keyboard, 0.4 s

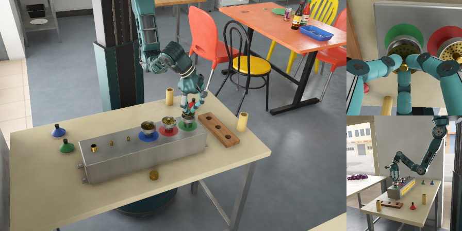R 82 650 931, 0 100 0, -100 0 5, 7, tips 0 -12 152, 10 6 152, -10 6 151. Base. Camera 831, 2 59 81, 100 -3 0

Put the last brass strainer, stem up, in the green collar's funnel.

> a1 f13 w1 x7
